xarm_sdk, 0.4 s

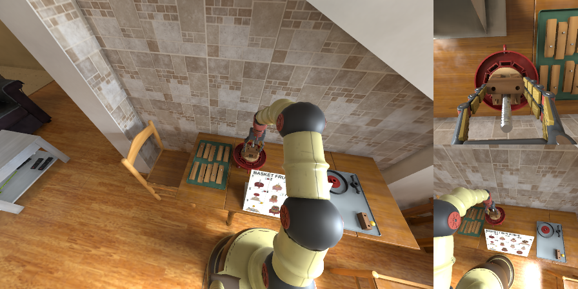R 672 12 926, -1 -1 -100, 10 100 -1, 87. Base. Camera 54 199 1749, 61 6 -79, 9 -100 0
arm.set_servo_cartesian([671.8, 12.3, 926.3, -179.6, -0.6, 174.4])
arm.set_gripper_position(559)
base.move(0.0, 0.0, 0.0)

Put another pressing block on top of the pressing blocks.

arm.set_servo_cartesian([672.0, 12.1, 925.7, -179.5, -1.1, 174.4])
arm.set_gripper_position(657)
